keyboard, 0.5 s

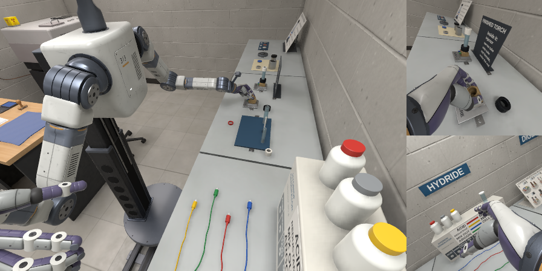R -191 240 134, 86 35 37, 46 -21 -86, 96, tips 15 -12 123, 21 106 124, 4 106 125, -13 107 122, -28 104 102. L 268 605 1061, 73 63 -28, -37 2 -93, 12, tips 17 -29 124, 15 -67 125, 6 -45 63, -10 -43 56, -22 -42 51. Base. Camera 1513, -4 65 76, 100 6 0

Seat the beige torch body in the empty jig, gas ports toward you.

L> d4 f1 s2 i3 q1 j8 x12 thumb -1 5 1 index 0 -5 2 middle 0 -1 0 little 0 0 -1
